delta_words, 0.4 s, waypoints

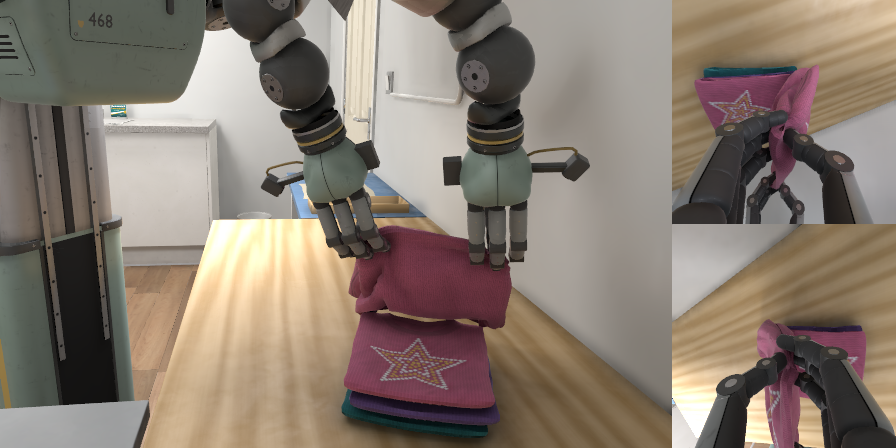R 205 201 618, 19 94 28, -18 31 -93, 1, tips 0 -5 143, 23 1 144, 0 14 148, -23 6 144. L 46 202 650, 39 89 22, 17 -31 93, 4, tips 0 7 143, 23 -5 144, 0 -15 147, -23 -8 145. Base. Camera 398, 1 27 96, 100 -3 0

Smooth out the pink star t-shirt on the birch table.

R left 5 down 18 near 28 tipaway 0 close 1t500510495i500500500m500488495r500499500 L left 5 down 19 near 28 tipaway 0 close 4t500489494i500501500m500510497r500504499 B500500500
